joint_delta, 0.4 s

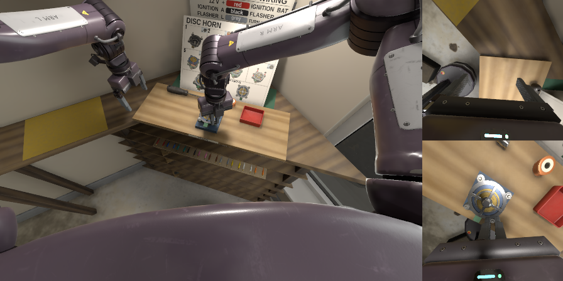R joints 112 11 -128 90 -56 21 -25, 509 -54 76, 0 0 -100, 23 -97 0, 9. L joints 108 22 -130 60 -68 30 15, 625 248 113, 0 0 -100, 92 -39 0, 110. Torso joints 755. Base. Camera 124 -5 590, 50 -5 -86, -9 -100 0

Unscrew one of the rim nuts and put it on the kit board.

R505496493500508506007491 B500500500
